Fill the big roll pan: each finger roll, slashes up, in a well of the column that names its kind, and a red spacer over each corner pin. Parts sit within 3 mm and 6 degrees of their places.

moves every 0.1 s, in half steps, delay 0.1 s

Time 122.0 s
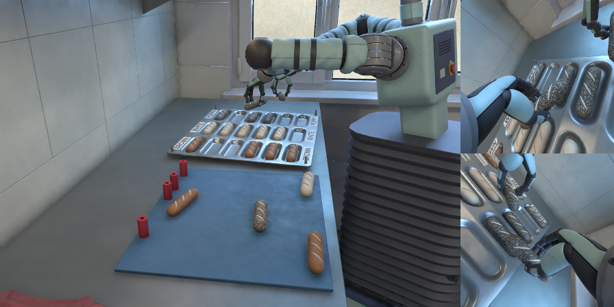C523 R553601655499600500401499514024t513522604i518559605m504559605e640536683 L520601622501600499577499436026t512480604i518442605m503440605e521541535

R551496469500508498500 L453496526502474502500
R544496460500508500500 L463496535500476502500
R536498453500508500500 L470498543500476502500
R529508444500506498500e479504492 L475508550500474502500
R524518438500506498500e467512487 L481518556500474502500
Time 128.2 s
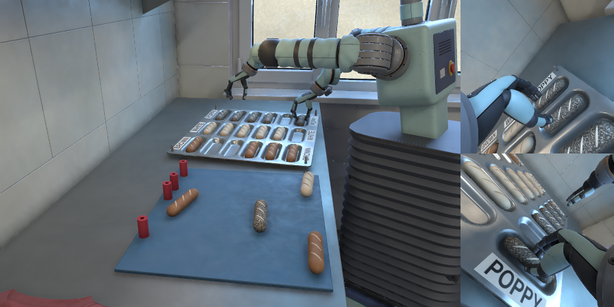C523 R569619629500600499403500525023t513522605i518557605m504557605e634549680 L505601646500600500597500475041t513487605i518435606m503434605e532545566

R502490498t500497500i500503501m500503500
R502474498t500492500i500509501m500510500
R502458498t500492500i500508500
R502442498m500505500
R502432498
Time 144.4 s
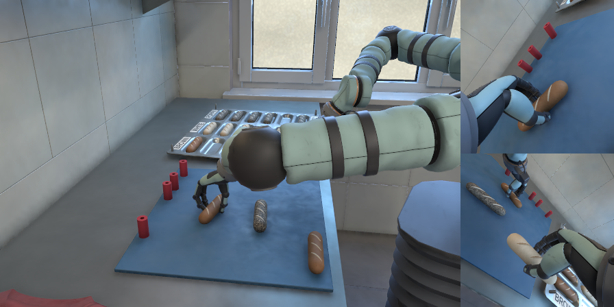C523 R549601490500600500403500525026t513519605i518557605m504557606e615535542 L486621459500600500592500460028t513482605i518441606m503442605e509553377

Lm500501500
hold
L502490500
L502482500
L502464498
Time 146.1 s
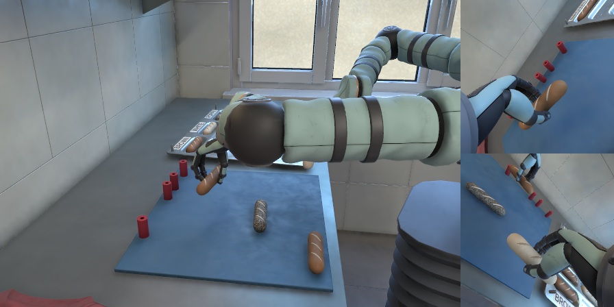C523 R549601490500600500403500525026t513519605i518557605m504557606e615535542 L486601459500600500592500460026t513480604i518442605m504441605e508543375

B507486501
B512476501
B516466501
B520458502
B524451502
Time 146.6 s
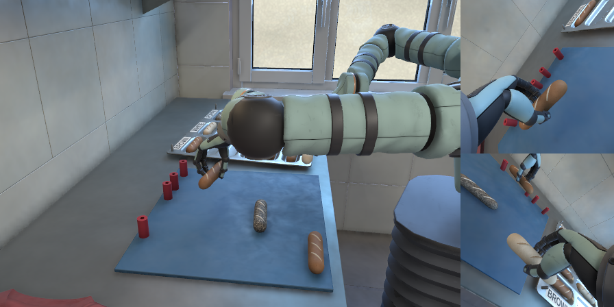C523 R550601500500600500403500525026t513519605i518557605m504557606e616535553 L487601468500600500592500460026t513480604i518442605m504441605e509543386

B526447502
B528443502
B529441502
B528442502
B527444503
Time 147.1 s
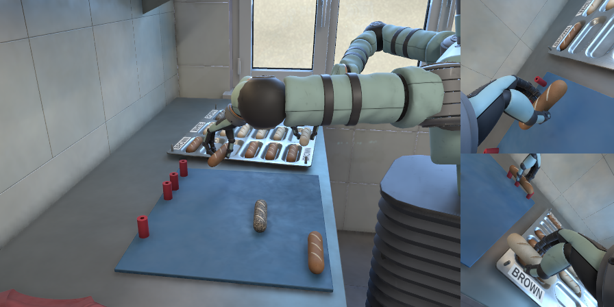C523 R554601532500600500403500524026t513519605i518557605m504557606e619535585 L491601500500600500592500461026t513480604i518442605m504441605e514543417

B526447502
B523452502
B520460502
Lt501497499i500501500m500501499 B516468501
B511477501
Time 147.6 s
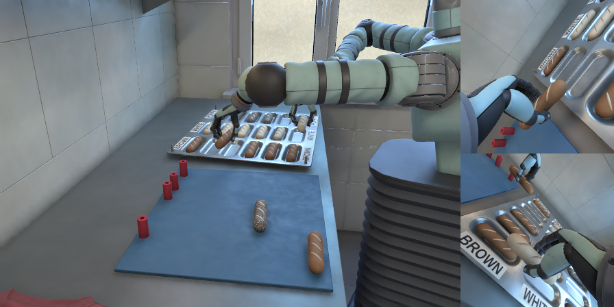C523 R557602563500600499403500523026t513519605i518557605m504557606e621535615 L494601530500600499592500462026t513480604i518442605m504441605e518543446

B506486501
hold
hold
hold
hold
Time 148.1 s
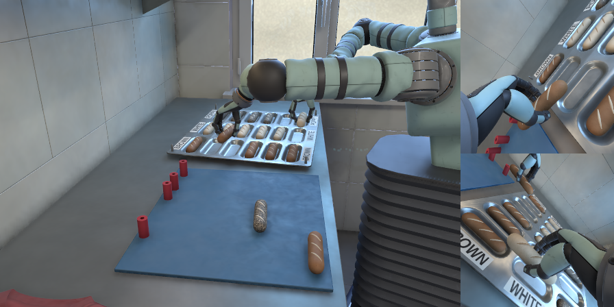C523 R558601569500600500403500523026t513519605i518557605m504557606e622535623 L495601537500600500592500462026t513480604i518441605m504441605e519543453

hold
hold
hold
hold
R502506518 L506506521500496500500
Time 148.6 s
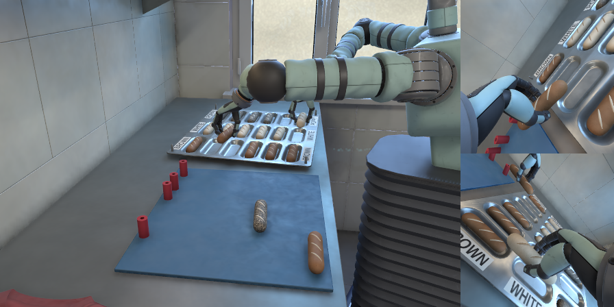C523 R558601569500600500403500523026t513519605i518557605m504557606e622535623 L495601537500600499592500462026t513480604i518441605m504441605e519543454

R502518540 L510518547500490500500
R504534563 L515530574500486500500
R503542575 L518540586500482500500
R504542561 L518542570500486502500
R504536539 L512536543502492502500
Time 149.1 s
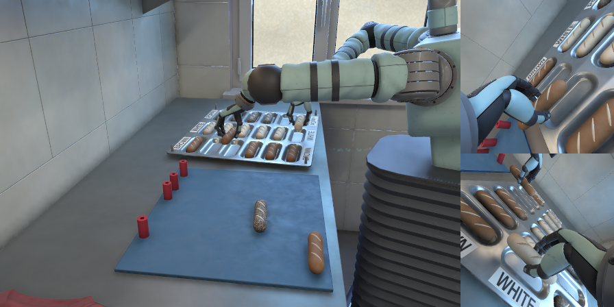C523 R558609581500600500403500523026t513519605i518557605m504557606e630539627 L497608551501600499596499471026t513480604i518441605m504441605e520549471

R503524514 L506526519502496500500
R500514500 L502514502
R500506496 L502506498
R500500498 L502500498
hold
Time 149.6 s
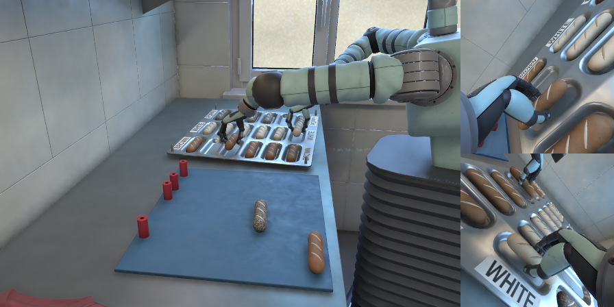C523 R558616587500600500403500523026t513519605i518557605m504557606e633544628 L499615557500600499597500475026t513480604i518441605m504441605e523553478

hold
hold
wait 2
L500498498
hold
hold
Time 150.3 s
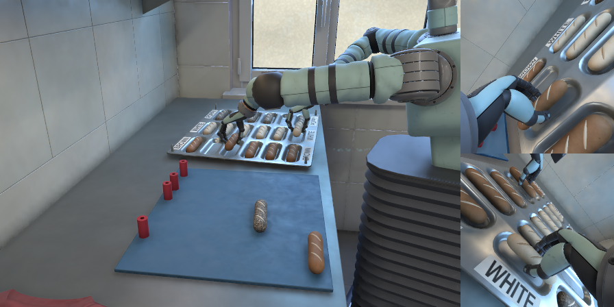C523 R558616587500600500403500523026t513519605i518557605m504557606e633544628 L499616557500600500597500475026t513480604i518441605m504441605e523554478

hold
R502506498i500499500 L500504498t499498500
R502514498 L500512498500498500500
R500516498t499502500 L500516498t499499500
R500514498t500501500i500499500m500499500 L500514498t500499500i500501500
R502508498i500500499 L500506498m500500501
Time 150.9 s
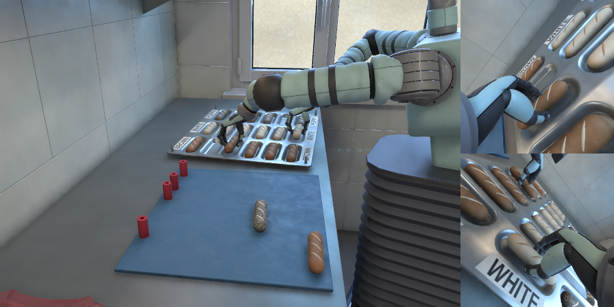C523 R558619587500600500403500523026t513519605i518558605m504557606e633546627 L498619558500600499597500476027t512480604i518441605m504441605e523555479

R502502498t501500500i500501500m500501500 L502500498t501500500i500499500m500499500
Rt500499500i500502500m500502500 Lt500501500i500498500m500498500
Rt500498500i500502500m500503500 Lt500502500i500498500m500498500
R500494498t500497500i500503500m500504500 L500494500m500498500
R500490498i500502500 L500490500t500502500i500498500m500497500
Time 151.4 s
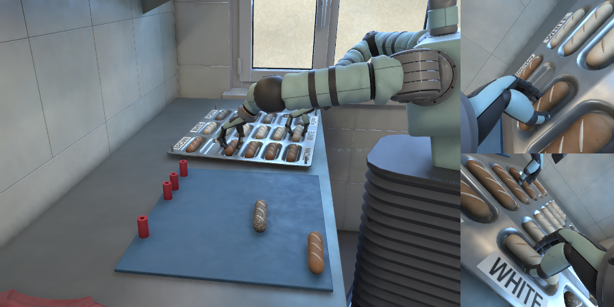C523 R558620587500600500403500523027t513519605i518559605m504557605e633547627 L498620557500600499597500476029t513481604i518440605m504440605e523556479

R502474498t500492499i500506500m500509500e498480500 L502474498t500505500i500495500m500493500
R502456498t500495500i500505500e500466502 L502456498m500495500
R502436498t500497500m500504500 L502436496e494464497
R502428498 L502428496e494458497
R500434498t500501500 L500434498
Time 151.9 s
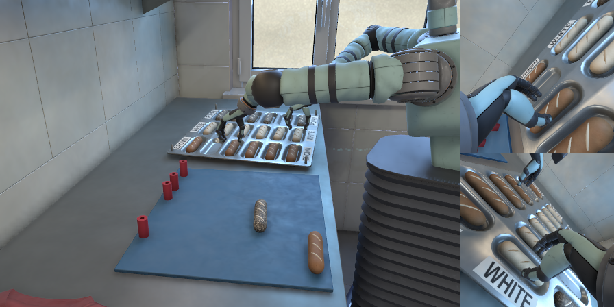C523 R558612587500600500403500523041t513512605i518565605m503567605e633540628 L498611558500600500597500476039t513486604i518435605m503434605e522551478

R500452498 L500452498
R500472498 L502472500
hold
hold
hold
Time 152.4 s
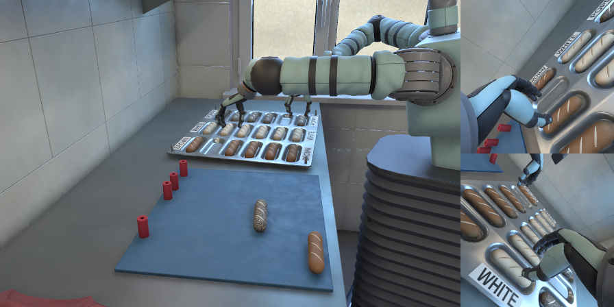C523 R558601587500600500403500523041t513513605i518566605m503566605e635533628 L498601558500600500597500476040t513487604i518435605m503434605e521545477

L501510492t500496500i500503500m500502500
L501526488t500494500i500505500m500504500
L503540492i500505500m500504500
L502546496t500495500i500506500m500504500
L502536498t500496500m500504500
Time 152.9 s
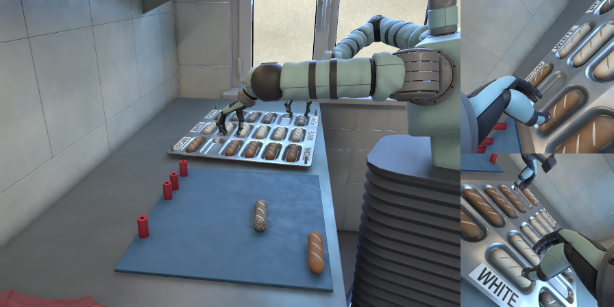C523 R558601587500600500403500523041t513513605i518566605m503566605e635533628 L498608556500600499597500476031t513481604i518439605m503438605e522548477

L502520498m500504500
L502510498t500499500i500502500m500500501
L500502498t500495499i499504499m500501500
Lt500499500i500501500m500500501
Li500499500m500503500
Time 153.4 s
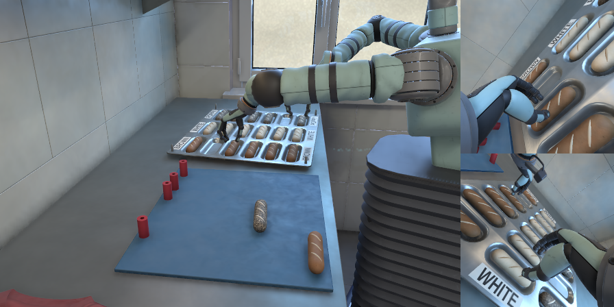C523 R558601587500600500403500523041t513513605i518566605m503566605e635533628 L498613556500600499597500476021t513477604i518445605m504441605e522552477

Lm500502500
Lt500501500
L502498498
L502510500500498502500
L502520500
L502520500
L502518498
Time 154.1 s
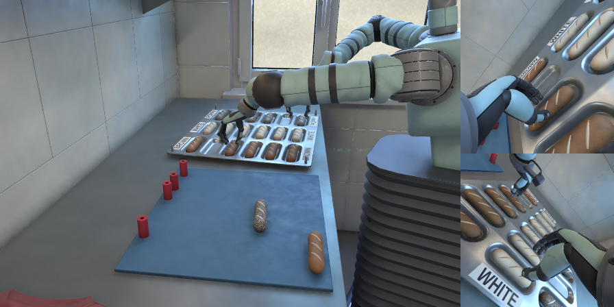C523 R558601587500600500403500523041t513513605i518566605m503566605e635533628 L498616557500600499597500477022t513478604i518443605m504443605e523554478

L502512496
L502504498
L502498500
L502498502500502500500
L502498504
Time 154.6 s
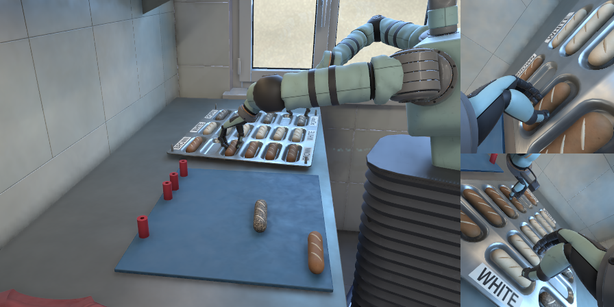C523 R558601587500600500403500523041t513513605i518566605m503566605e635533628 L498619557500600499597500477023t513478604i518443605m504443605e523556478

L502496504500502500500
L502492502
L502486498t500503500i500497500m500497500
L500472496t500509500i500492500m500492500
L500458498i500492500m500492500
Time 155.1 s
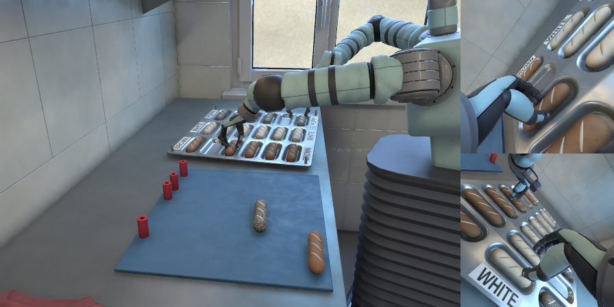C523 R558601587500600500403500523041t513513605i518566605m503566605e635533628 L499618558500600499597500475024t513479604i518443605m504442605e523555479

L502444498e494468497
L502434498e494462497
L502440498e496468498
L500452498
L502472498
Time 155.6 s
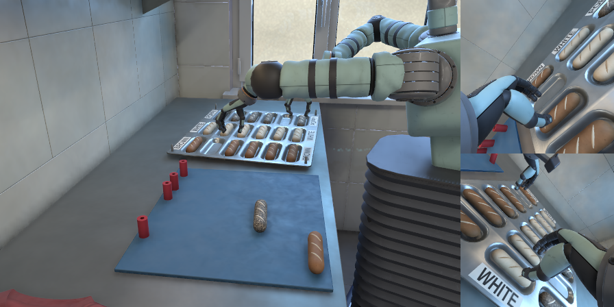C523 R558601587500600500403500523041t513513605i518566605m503566605e635533628 L498604558500600499597500475040t513487604i518435605m503435605e522547477

hold
hold
hold
B499502503
B496509513
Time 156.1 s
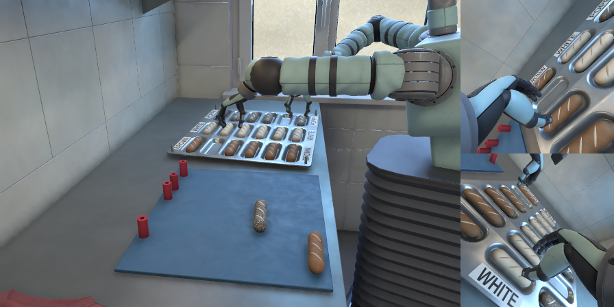C523 R558601587500600500403500523041t513513605i518566605m503566605e635533628 L498601558500600499597500476040t513487604i518435605m503434605e521545477

L500496496 B491518528
B485526542
B481534553
B478540562
B476543568
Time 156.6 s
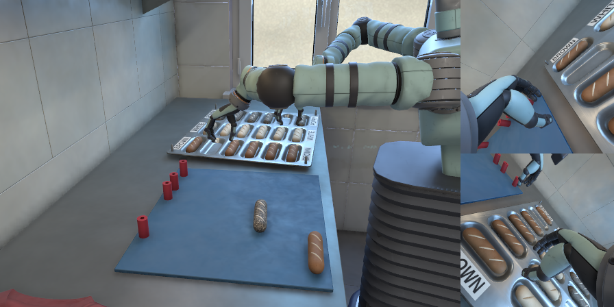C523 R545601558500600500400500509041t513513605i518566605m503566605e618533613 L490601520500600499599500490040t513487604i518435605m503434605e524545449

B474544571
B474545572
B475543569
B478539562
B481533553
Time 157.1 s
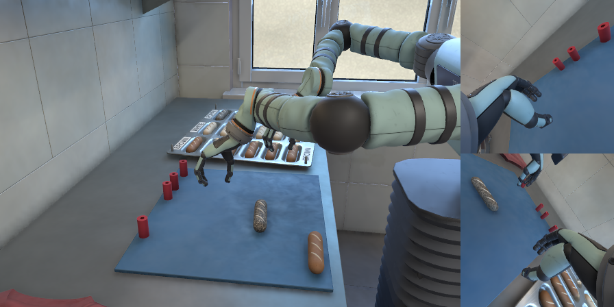C523 R532601501500600500402500482041t513513605i518566605m503566605e588533574 L489601450500600499599500516040t513487604i518435605m503434605e541545391

B486526541
B490518528
B495509514
hold
hold
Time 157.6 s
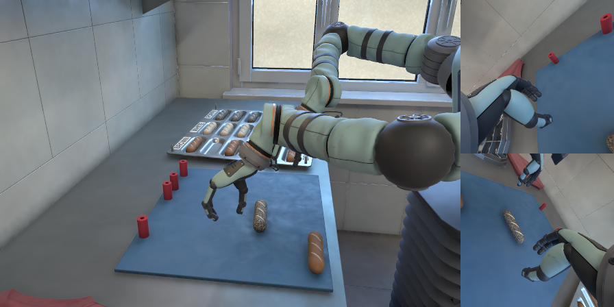C523 R532601476500600500404500471041t513513605i518566605m503566605e578533551 L495601421500600499596500528040t513487604i518435605m503434605e555545364

hold
hold
hold
R497496486500504500500 L521496494500506500500
R486498477500510500500 L541496494500512500500
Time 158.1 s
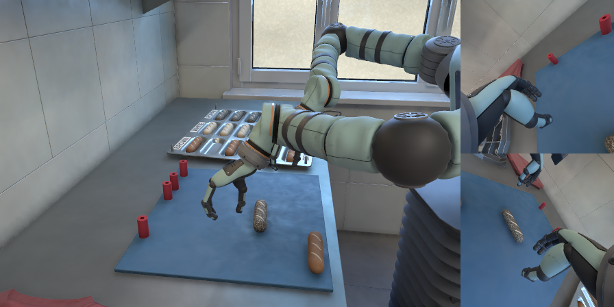C523 R531601476500600500404500471041t513513605i518566605m503566605e577533551 L495601422500600499596500527040t513487604i518435605m503434605e555545364

R477498464500516500500 L563498490500518500500
R472496451500520500500 L582498485500522500500
R469496445500522502500 L590498484502524500500
R469496445500522502500 L590496484500526498500
R469496447502522500500 L590496484500526498500
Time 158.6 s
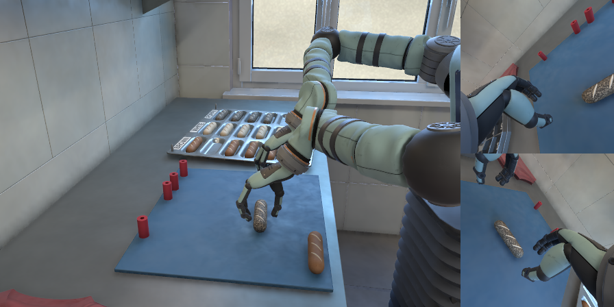C523 R524601465500600499401500488041t513513605i518566605m503566605e568535539 L515601418499600500600501508040t513487604i518435605m503434605e560544351

R469496449500522500500 L590498486500526498500
R472496453500520502500 L585498488500524498500
R476502460500518502500 L575500489500522498500
R481520468500514502500 L557522491500516498500
R488540481500508502500 L537540495500510498500e509524491
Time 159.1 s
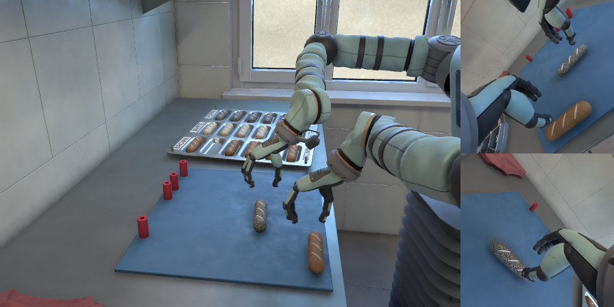C523 R516602452500600500400500507041t513513605i518566605m503566605e560536521 L536602415499600500599501485040t513487604i518435605m503434605e567544338

R495544491500504500500 L518542500e502524500
R500534500 L506534503
R504518502 L502518502
L504504500
R504498500 L504498500
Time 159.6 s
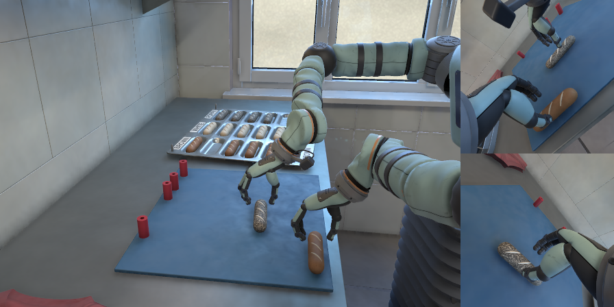C523 R514612450501600500401501510041t513513605i518566605m503566605e558543516 L539611414500600500598500483040t513487604i518435605m503434605e568549337

hold
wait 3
L502496502
hold
hold
R502512502e500506496 L502512504
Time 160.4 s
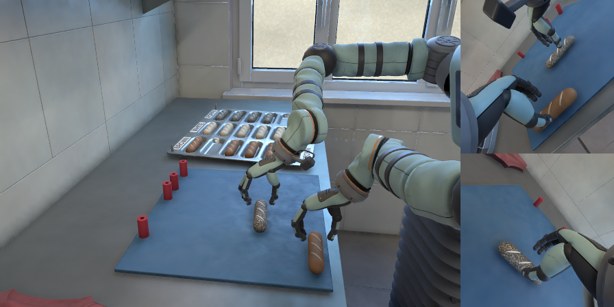C523 R514612450500600500401500510041t513513605i518566605m503566605e558543516 L540611414500600500598500483040t513487604i518435605m503434605e568550337

R504528502e499516494 L501528506
R504534500e500524496 L502534504
R502532500e501526494 L502532502
R500522500 L502522502
R502512500t500503500i500497500m500497500 L504512500t500497500i500503500m500503500
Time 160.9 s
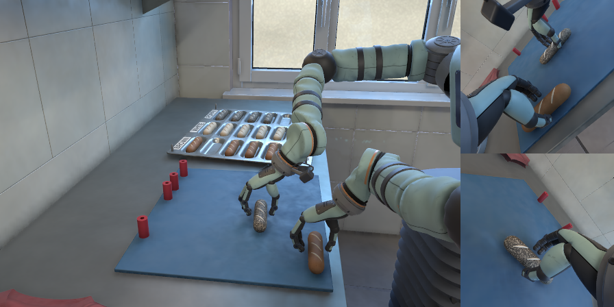C523 R514620450501600500401501510041t513513605i518566605m503566605e558547515 L539619415500600500598500483040t513487604i518435605m503434605e568555339

R504504502t500505500i500495500m500495500 L502504500t500494500i500505500m500505500
R504502502t500505500m500495500 Li500505500m500505500
Rt500505500i500495500m500495500 Lt500496500i500505500m500505500
Rt500504500i500496500m500495500 L502498500t500496500i500505500m500505500
Rt500504500i500496500m500495500 Lt500501500i500501500m500503500
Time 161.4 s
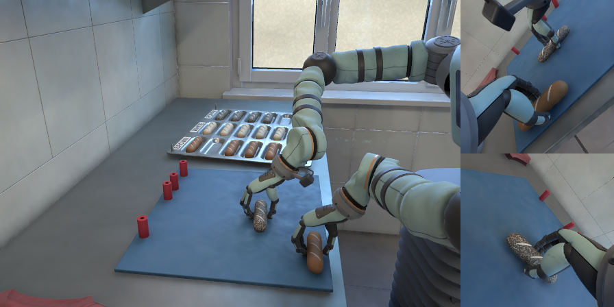C523 R515621450500600500401500510029t513518605i518560605m504560605e558549514 L539621415500600500598500483029t513482604i518440605m504440606e568556339

Rt500501500i499500500m500499500 Lt500497499i500501499m500500499
Rt500503499i500499500
Lt500495500i500502500m500501500
Rt500505499i500497499m500498499 Lt500497500m500502500
Rm500497499 L502496502i500503500
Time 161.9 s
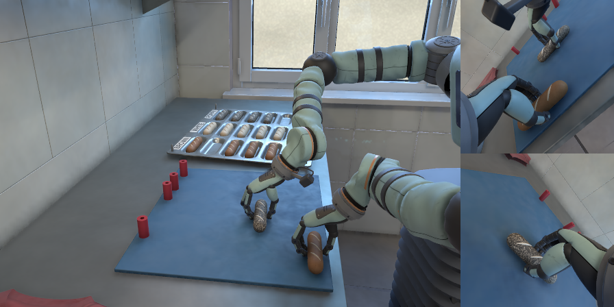C523 R515621450500600500401500510027t513520604i518559605m503559606e558549514 L539621415500600500598500483028t513481604i518441605m503441605e568556339

R502490500t500503500 L502492502
R502480500i500498500 L502482500
R502464500 L502464500
R502448500 L504448502
R502434500 L502436502
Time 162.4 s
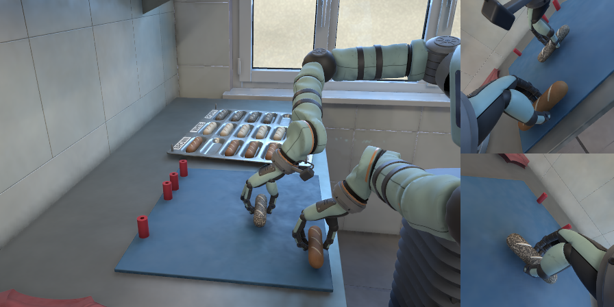C523 R514616450500600500401500510026t513520605i518558605m503558605e558546515 L539616415500600500598500483027t513481604i518442605m504441605e568554338

R502430502 L502432500
R504440502 L502440502
R502454500 L502456502
R502474500 L502474502
hold
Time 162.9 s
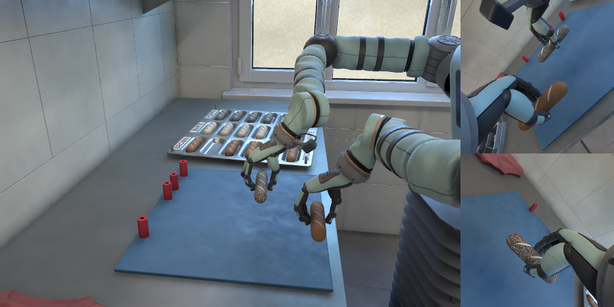C523 R514602450500600500401500510026t513520605i518558605m503558605e559537517 L539602415500600501598500483027t513481604i518442605m504441605e568544337

hold
R502496500
hold
B503494493
B507484479
B511472465
